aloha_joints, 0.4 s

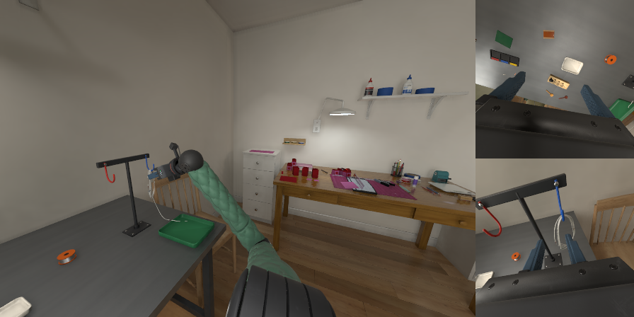R joints 8 54 38 133 52 -85 21, 594 -616 255, 92 -14 -38, -15 -99 0, 41. L joints 114 17 -90 89 -68 97 -107, 738 -106 286, 0 0 -100, 0 -100 0, 110. Torso joints 461. Camera 86 -95 473, 27 -94 -22, -96 -28 1
[1.985, 0.291, -1.570, 1.546, -1.180, 1.693, -1.862, 1.00, 0.147, 0.950, 0.658, 2.314, 0.899, -1.491, 0.361, 0.37, 0.461]

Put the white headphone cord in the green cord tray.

[1.985, 0.290, -1.570, 1.545, -1.180, 1.693, -1.862, 1.00, 0.156, 0.945, 0.590, 2.272, 0.855, -1.435, 0.357, 0.37, 0.461]
